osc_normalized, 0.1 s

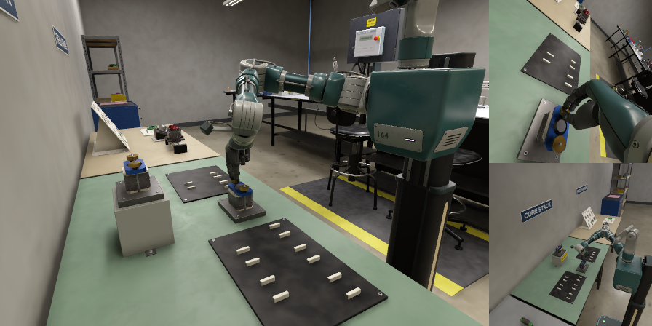R 451 -254 99, -2 -1 -100, -20 -98 1, 7, tips 15 36 125, 24 59 126, 7 57 126, -10 40 66, -21 39 60. Base. Camera 781 460 390, -43 -85 -31, -89 46 -3

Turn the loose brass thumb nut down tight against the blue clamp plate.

[-0.005, -0.003, 0.002, -0.001, -0.005, 0.330, 0.80, 0.000, 0.000, 0.000, 0.000, 0.000, 0.000, 0.000, 0.000, 0.000, 0.000, 0.000, 0.000, 0.000, 0.000, 0.000, 0.000, 0.000, 0.000]
